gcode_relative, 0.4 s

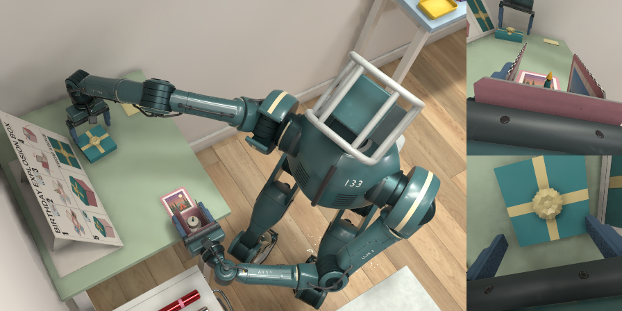R 251 -720 833, 10 13 -99, 95 -31 5, 106. L 319 -297 851, -44 -90 0, -90 44 -1, 78. Base. Camera 852 42 2285, -47 -20 -86, -53 84 9

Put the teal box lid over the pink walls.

T1 G91 G1 X0.0 Y0.0 Z0.0 A0.0 B0.0 C0.0 S93.1
T2 G91 G1 X0.0 Y0.0 Z0.0 A0.0 B0.0 C0.0 S72.4
M100 (base) 0.2 0.0 0.1
